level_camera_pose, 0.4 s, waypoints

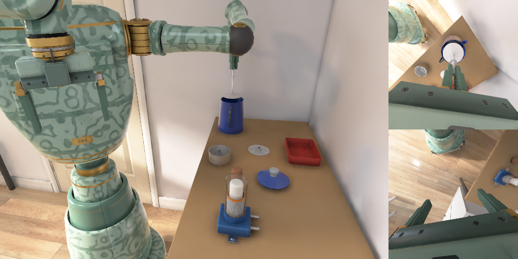R -241 180 422, 0 100 0, 91 0 41, 110. L 165 218 1050, 0 100 1, 91 0 41, 7. Base. Camera 521, -1 44 90, 100 3 0
R440545355500600500591500541110 L541555512500600501591500541007 B500500500

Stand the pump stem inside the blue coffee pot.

L541579512499600501591501541000
